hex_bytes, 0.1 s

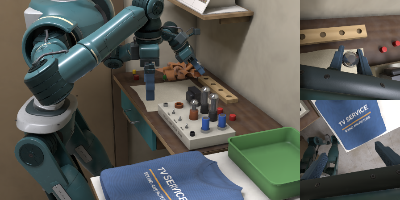R -6 448 1086, 0 100 1, 5 1 -100, 110. L 201 644 1732, 64 77 0, 0 1 -100, 28. Base. Camera 1567, 0 41 91, 100 1 0

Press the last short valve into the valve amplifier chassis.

8008008008008008000007C78C077A809806800FF0800800800
